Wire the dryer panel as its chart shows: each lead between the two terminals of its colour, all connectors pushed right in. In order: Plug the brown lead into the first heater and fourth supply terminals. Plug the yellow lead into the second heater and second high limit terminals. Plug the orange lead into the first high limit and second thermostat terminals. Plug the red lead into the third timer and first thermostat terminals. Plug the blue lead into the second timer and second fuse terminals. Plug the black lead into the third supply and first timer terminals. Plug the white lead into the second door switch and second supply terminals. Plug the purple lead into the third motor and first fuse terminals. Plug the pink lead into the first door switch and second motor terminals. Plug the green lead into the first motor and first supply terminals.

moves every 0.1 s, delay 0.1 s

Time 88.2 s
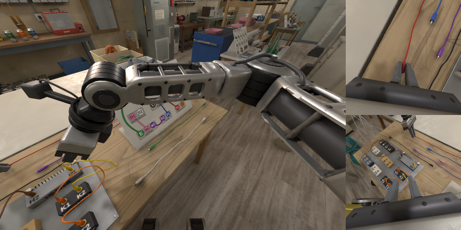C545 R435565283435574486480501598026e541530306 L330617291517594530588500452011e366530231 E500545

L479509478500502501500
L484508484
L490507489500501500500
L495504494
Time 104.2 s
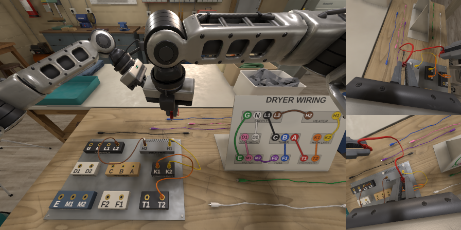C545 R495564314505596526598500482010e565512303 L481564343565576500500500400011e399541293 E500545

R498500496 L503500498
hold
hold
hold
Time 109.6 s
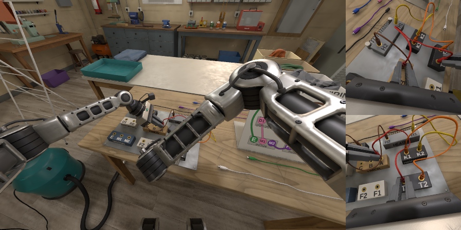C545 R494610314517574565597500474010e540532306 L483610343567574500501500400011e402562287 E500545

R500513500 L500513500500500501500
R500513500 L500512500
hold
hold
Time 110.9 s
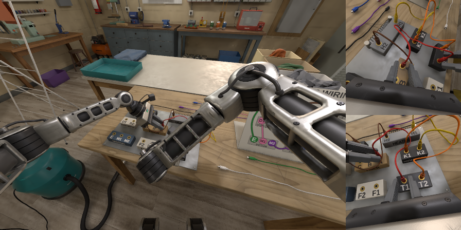C545 R494610313517574565597500474026e540533305 L483610342567574500500500400026e402563286 E500545

R498447493497500501500e510467500 L491446500
R498441492494500501500e516465499 L492440500499500500500
R498438494488500503500e527466498 L493438501
R500440496483499504500e533470496 L495441501500500500506
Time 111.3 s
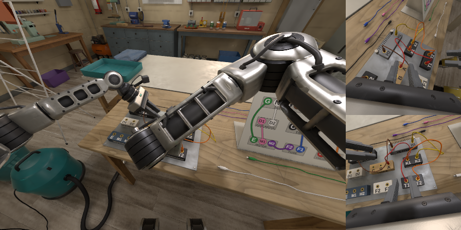C545 R493587310516579559597500475026e544521306 L480587343567574500501500400026e397554287 E500545

R503451501479495505500e541482496 L497452501500500501500
R507463507476491505500 L499465503500499502500
R513476515477485504500 L501477506500498502500
R517485519480480503500 L502485507500498503505
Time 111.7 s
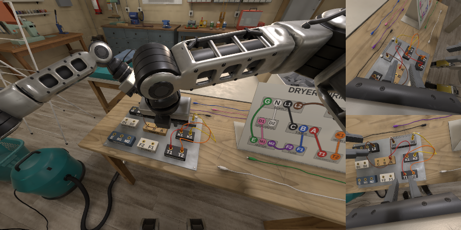C545 R495568311505594533599500484026e561513304 L478569344565576501502500400032e396544290 E500545

R519492521482477501500 L502492507499498504500
R520495522484475499500 L502495507500497504503
R521497524486474498500 L501497508500496504500
R521498524487474497500 L502499507500497505503
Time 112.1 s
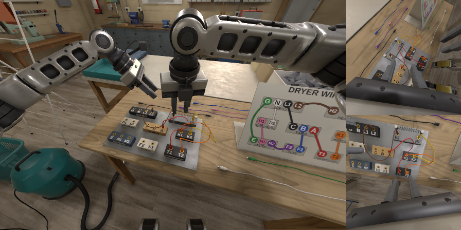C545 R503564320498600507598501518026e574517302 L479565347561579504506500400040e399541292 E500545

R521500524487474496500 L502500508500497505500
R521500525488473495500 L502500508500497504500
R521500525489473494500e484494504 L502500508499497504500
R521501525490473493500e481483502 L502500508499497505504
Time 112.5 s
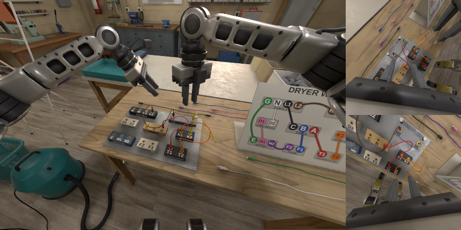C545 R512564331504599488584503554026e573520303 L480565350556583506511500401043e402538295 E500545

R521500526491473491500e476480501 L502500507500497505500
R521499526492473490500e470482502 L502500508500496504500
R520499526493473490500e469485501 L502499508499496504500
R520499526494473490500e471493501 L502500508499497505500
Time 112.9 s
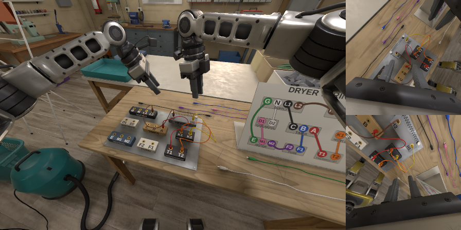C545 R521564342523595480557503582026e563513304 L481565353550586508516499401047e406536297 E500545

R520500526495473489500e472500502 L502500507500497505500
R520500527496473488500 L502500508500497504505
R520500527498473487500 L502499508499497504500
R519501526499473487500 L502500508499497505500
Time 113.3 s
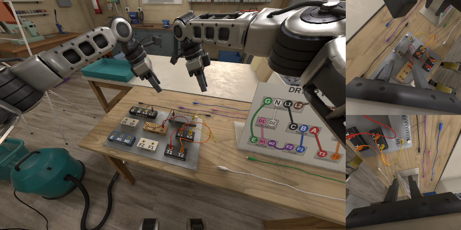C545 R530563353544589486523504597026e551512304 L482564357544590509520500402052e410533300 E500545

R519501526500472487500 L503500507499497505500
R518500526501473487500 L502500507499497504500
R518500525502474488500 L502499508499497504500
R517500524503475489500e512491498 L502500508499497504500
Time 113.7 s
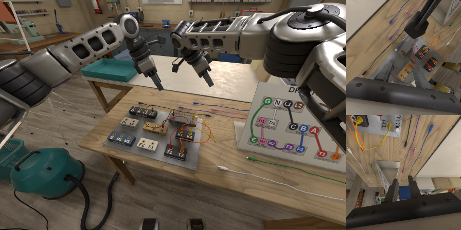C545 R537564364562578507484503599026e548513304 L483564360537592509525499403052e416531302 E500545

R515500522504477490500 L502500506500497504503
R512500518504481492500 L502500505500497503500
R507500510503489495500 L501499503500498502497
hold
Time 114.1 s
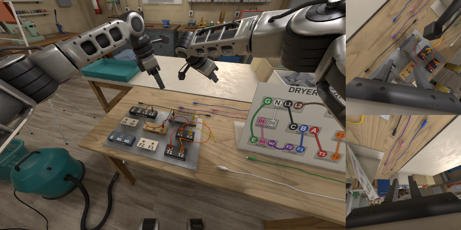C545 R544564373566569531455503589026e554509304 L483564362532594509529500404055e420529303 E500545

hold
hold
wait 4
L500501501
hold
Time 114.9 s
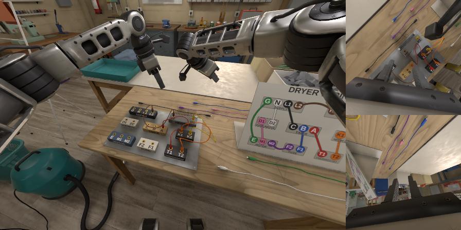C545 R544564373566568532454502589026e555509304 L483564362531594510529500404050e421528304 E500545

hold
hold
B503500505
B510500518
R499501501 L498501501 B519501537
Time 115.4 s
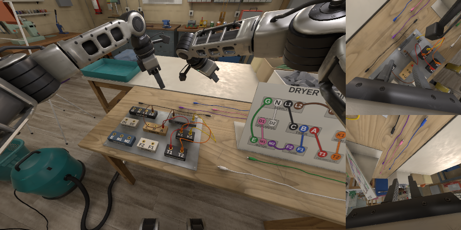C545 R544564373566568532454502589026e555509304 L483564363531594510529500404050e421528304 E500545

B527501552
R497501502 L497501501 B532502560
B532502559
B527501551
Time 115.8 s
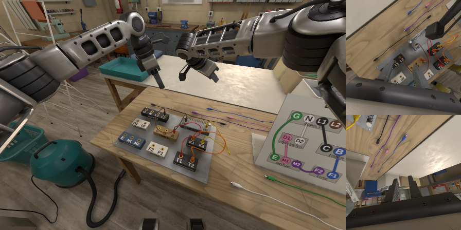C545 R543564373566568532454502589026e554509304 L483564363531594510529500404050e420529303 E500545

B518500535
R502499498 B508500516
R503499498 L503499499 B503500497
B504500480
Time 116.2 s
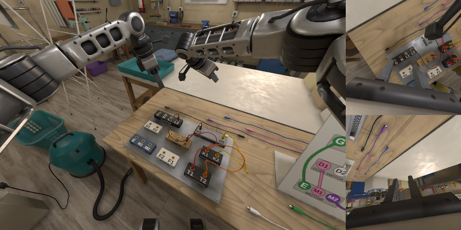C545 R543564373566568532454503589026e554509303 L483564363532594509529500404050e421529303 E500545

B509500466
R502501501 L501501501 B513500454
B516499443
R502500499 L502500500500501500500 B519499434
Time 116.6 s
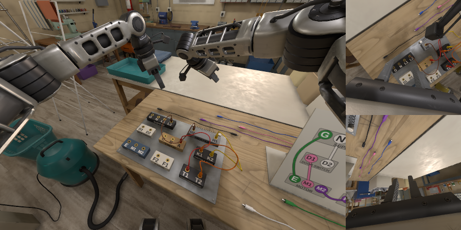C545 R544564373566568532454502589026e555509304 L483564363532594510529500404050e421529304 E500545

B520499428
B521499425
B521498426
B520498429
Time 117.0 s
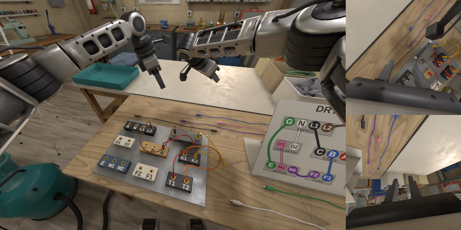C545 R544564373566568532454502589026e556509303 L484564363532594509528500404050e421529304 E500545

B518499435
B515499443
B512500455
R499500500 L499499499 B509500468
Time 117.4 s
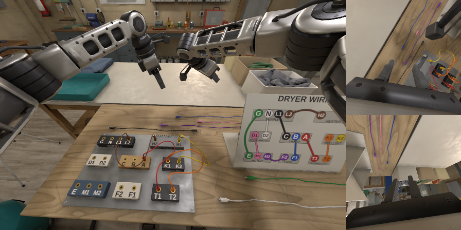C545 R544564373566568532454502589026e556509303 L484564363532594509528500404050e421529304 E500545

B505500482
R498499500 L498500500
R498499500 L498500500500499500500
hold
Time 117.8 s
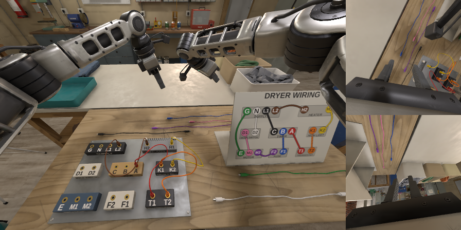C545 R544564373566568532454502589026e555509303 L484564363532594509528500404050e421528303 E500545

hold
hold
hold
hold
L500519499
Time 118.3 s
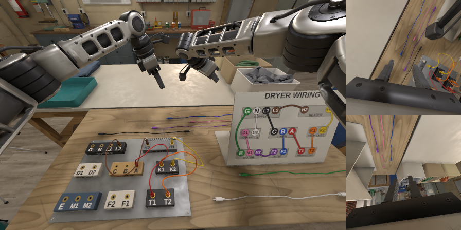C545 R544564373566568532454502589026e555509304 L483564363531594509529500404050e421529304 E500545

L500540499500500499500
L500556499
L500560500
L500556500e499524496
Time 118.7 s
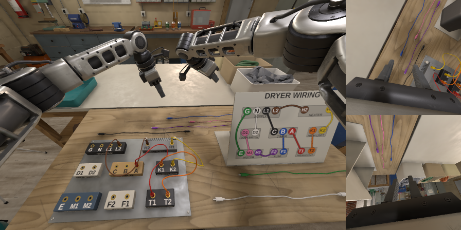C545 R544564373566568532454502589026e555509304 L483579362532594509529500404050e419536303 E500545

L500546500501500499500
L500534500
L500525500
L500513500
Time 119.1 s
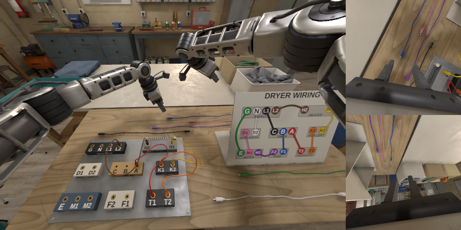C545 R544564373566568532454502589026e555509304 L483599362533594510529500404050e419546301 E500545

hold
L500499500
hold
hold
L500500500
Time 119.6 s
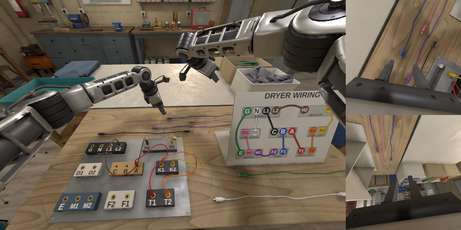C545 R544564373566568532454502589026e555509304 L483602362533594510529500404050e420547301 E500545

L504505501500500500476
L511515504
L515523505
L515526505
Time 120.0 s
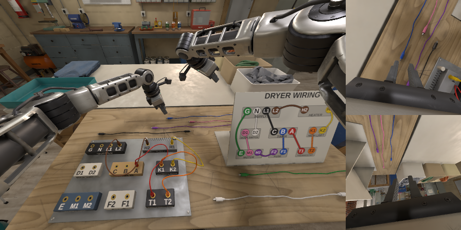C545 R544564373566568532454502589026e555509304 L486606363533594510529500404026e422549302 E500545

L512524504
L510522503
L507520503
L505518502
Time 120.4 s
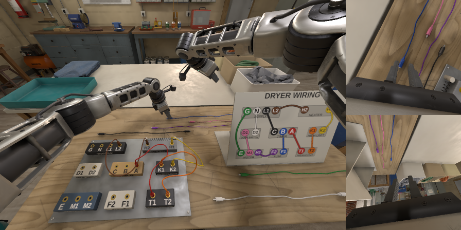C545 R544564373566568532454502589026e555509304 L491616365533594510529500404026e431553302 E500545

L502515501
L501511501
L501507500
hold
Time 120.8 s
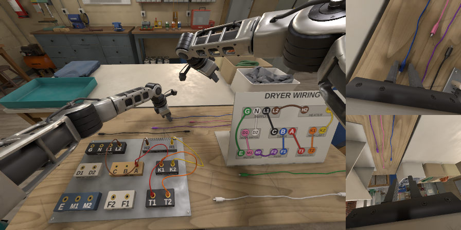C545 R544564373566568532454502589026e555509304 L492622366533594510529500404026e435556301 E500545

hold
L500502500500500500474
hold
hold
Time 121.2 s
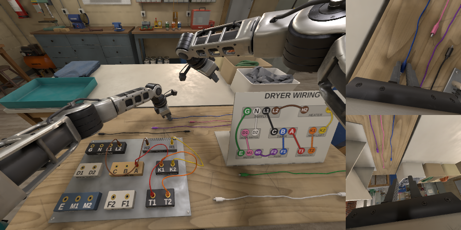C545 R544564373566568532454502589026e555509304 L492622366533594510528500404011e435556301 E500545

hold
hold
hold
L491487498499501500500
L480473495499502500500e470486501
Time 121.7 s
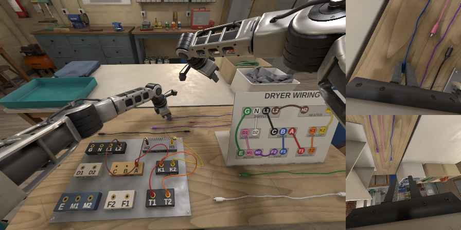C545 R544564373566568532454502589026e555509304 L492622366533594510528500404011e435556301 E500545

L464468492500504500500
L452474488500506500500
L444485487499507500500
L441496487499507500500
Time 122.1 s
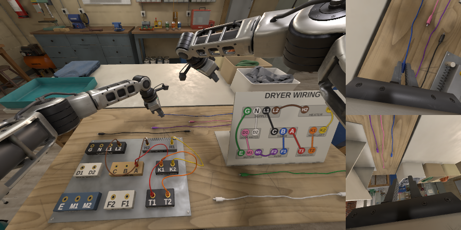C545 R544563373566568532454502589026e555509304 L479611362533594508523501403011e418551300 E500545

L441505489499506500500
L443511492500505500500e469500482
L449515495500504500500e478501486
L456516497500504500500e485502489
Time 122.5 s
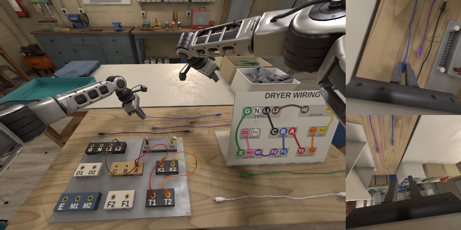C545 R544563373566568532454502589026e555509304 L454612357534594505514500401011e402551292 E500545

L464516498
L471515498500502501500
L480513499500502501500
L488510499
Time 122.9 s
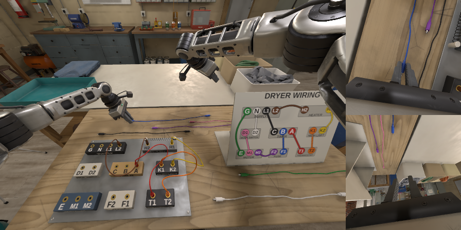C545 R544564373566568532454502589026e555509304 L438619356534594503510500401011e397553287 E500545

L494505500
hold
hold
hold
